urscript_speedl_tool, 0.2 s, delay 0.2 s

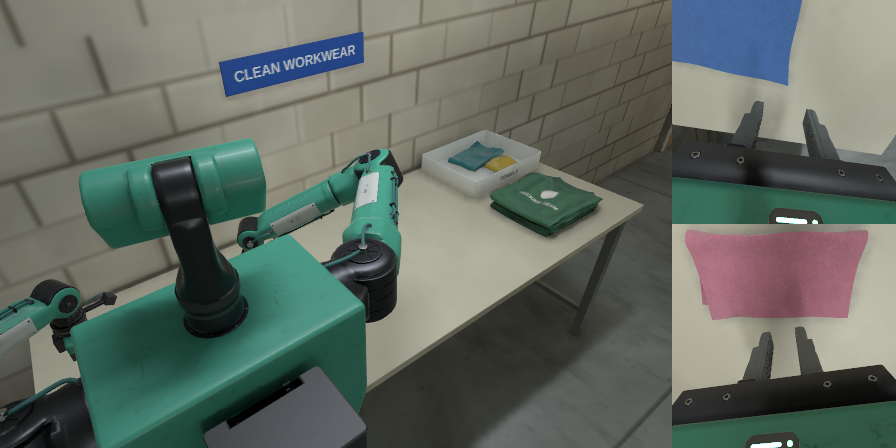R -263 884 924, -1 100 0, 59 1 -81, 26. L -628 841 659, 1 100 -1, 57 -1 -82, 46. Base. Camera 1025, -3 58 81, 100 5 0

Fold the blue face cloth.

speedl(in_tool([-0.117, -0.048, 0.013, 0.00, 0.00, 0.00]), a=5) # right
rq_move(142) # right
speedl(in_tool([0.010, -0.057, 0.049, 0.00, 0.00, 0.00]), a=5) # left
rq_move(148) # left
set_base([0.000, 0.000, 0.00])
